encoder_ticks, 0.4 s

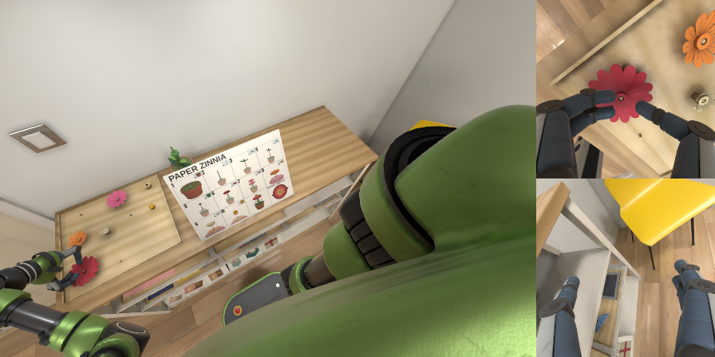R joints 97 -18 93 78 -70 33, 201 -597 801, 37 -68 -63, -92 -20 -33, 126, tips 0 -75 146, 12 74 147, -12 74 147. L joints 43 14 92 46 -95 108, 498 484 901, 9 -7 -99, 79 -60 11, 24, tips 0 21 130, 12 -20 131, -12 -20 131. Torso joints 668. Base. Camera 92 -32 1660, 46 -26 -85, -48 -88 0
3148,1843,3110,2937,1256,2424,126,0,-75,146,12,74,147,-12,74,147,2539,2212,3093,2569,971,3281,24,0,21,130,12,-20,131,-12,-20,131,668,0,0,2048

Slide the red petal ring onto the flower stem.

3148,1842,3110,2937,1255,2424,126,0,-75,146,12,74,147,-12,74,147,2541,2200,3087,2568,983,3267,24,0,21,130,12,-20,131,-12,-20,131,668,0,0,2048
